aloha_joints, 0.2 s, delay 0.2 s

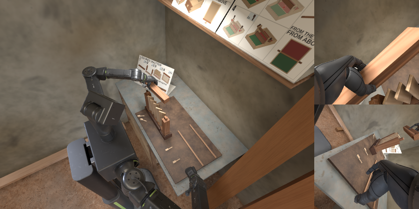R joints 78 69 -122 113 -85 16 110, 402 -227 139, 34 -2 -94, -2 100 -3, 42, tips 12 2 105, 13 77 106, 5 36 62, -9 34 56, -18 33 50. L joints 40 96 -39 128 63 -59 51, 449 383 385, 7 2 -100, -99 -14 -7, 40, tips 13 -14 104, 17 -66 105, 3 -66 105, -10 -66 102, -23 -74 92. Torso joints 878. Base. Camera 112 -436 1278, 25 57 -78, 88 -46 -5
[0.696, 1.672, -0.677, 2.228, 1.104, -1.037, 0.886, 0.49, 0.013, -0.014, 0.104, 0.017, -0.066, 0.105, 0.003, -0.066, 0.105, -0.010, -0.066, 0.102, -0.023, -0.074, 0.092, 1.366, 1.201, -2.126, 1.972, -1.490, 0.285, 1.925, 0.53, 0.012, 0.002, 0.105, 0.013, 0.077, 0.106, 0.005, 0.036, 0.062, -0.009, 0.034, 0.056, -0.018, 0.033, 0.050, 0.878, 0.000, 0.000, 0.000]

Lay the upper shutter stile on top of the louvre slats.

[0.643, 1.543, -0.702, 2.399, 0.925, -1.114, 1.020, 0.31, 0.015, -0.054, 0.089, 0.018, -0.044, 0.100, 0.004, -0.053, 0.102, -0.010, -0.061, 0.101, -0.023, -0.074, 0.092, 1.366, 1.202, -2.127, 1.973, -1.490, 0.284, 1.925, 0.53, 0.012, 0.001, 0.105, 0.013, 0.076, 0.106, 0.005, 0.036, 0.061, -0.009, 0.034, 0.055, -0.017, 0.033, 0.050, 0.878, 0.000, 0.000, 0.000]
